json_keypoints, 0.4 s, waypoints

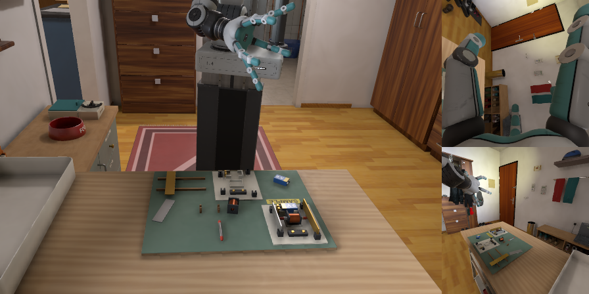R 523 202 437, 45 88 -14, 86 -39 33, 155, tips 0 -86 147, 112 -36 130, 50 69 147, -50 69 147, -112 -36 130. Base. Camera 1459 221 618, -88 -14 -46, -18 98 4
{"arm": {"points": [469.3, 96.3, 454.5, 447.7, 235.9, 408.7, 598.7, 168.4, 466.0], "thumb": [0.0, -85.6, 146.9], "index": [112.4, -36.2, 129.7], "middle": [50.4, 69.0, 147.0], "ring": [-50.5, 69.0, 147.0], "little": [-112.4, -36.2, 129.7]}, "base": [0.0, 0.0, 0.000]}

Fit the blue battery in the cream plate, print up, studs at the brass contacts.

{"arm": {"points": [493.1, 104.9, 429.1, 451.9, 214.0, 350.7, 581.8, 213.3, 417.9], "thumb": [0.0, -72.5, 146.9], "index": [113.2, -36.6, 129.2], "middle": [40.6, 55.3, 147.0], "ring": [-40.6, 55.3, 147.0], "little": [-113.2, -36.6, 129.2]}, "base": [-0.6, 0.8, -0.001]}
